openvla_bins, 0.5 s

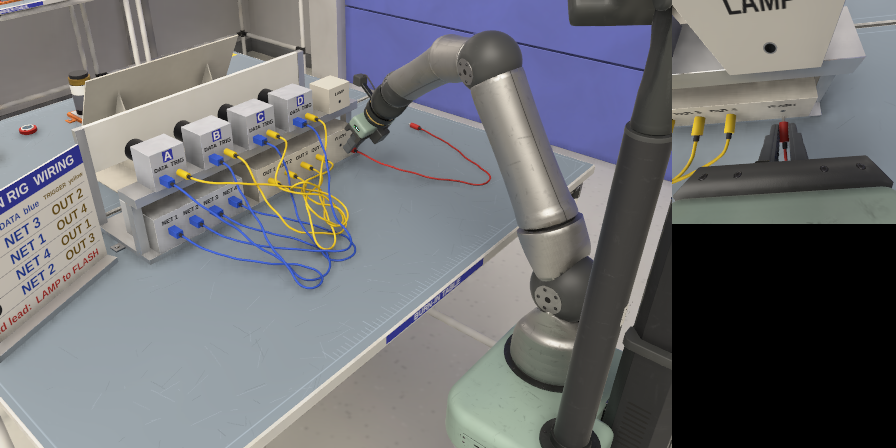R 37 -186 1554, -43 45 78, 68 -41 61, 12. Base. Camera 752, -2 -84 -54

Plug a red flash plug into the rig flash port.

118 123 136 127 128 127 0 128 128 128
